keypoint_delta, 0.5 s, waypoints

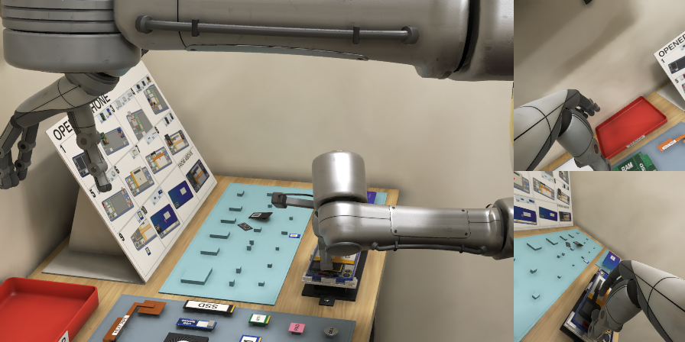R 100 685 1233, -4 99 10, 16 -9 98, 15, tips 16 28 122, 18 73 124, 7 47 80, -11 43 72. L -258 426 987, 0 100 0, 97 0 -23, 104, tips 9 10 133, 25 -112 135, 6 -113 135, -11 -113 131. Base. Camera 736, -1 39 92, 100 2 0

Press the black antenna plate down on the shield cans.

R495515505515501507507496517t500500500i500500500m500500500r500500500 L500500500500500501500500501 B500500500
